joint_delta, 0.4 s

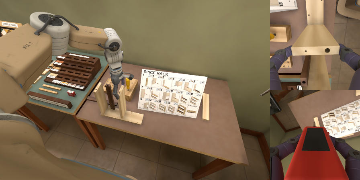R joints 141 6 -112 74 -84 39 68, 449 -146 654, 25 0 -97, 10 99 3, 34, tips 0 -26 145, 0 25 146. L joints 89 37 -115 69 -63 9 140, 460 367 274, 3 -3 -100, -96 -27 -2, 72, tips 0 46 146, 0 -43 146. Torso joints 739. Base. Camera 85 43 827, 57 35 -74, 52 -86 0

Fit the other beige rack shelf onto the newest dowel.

R501498499497499502498485t500540480i500448465 L491496499490506501496485t500455486i500562471
